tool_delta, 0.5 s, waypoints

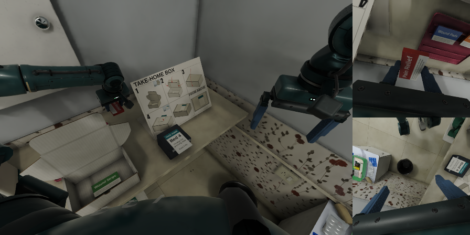R 244 269 223, 0 100 0, -94 0 33, 110. L -269 439 497, -31 90 31, -77 -5 -63, 48. Base. Head 19 46. Camera 633, 0 72 70, 100 0 0

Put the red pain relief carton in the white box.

R500500500 L612433417487509496494 B500500500
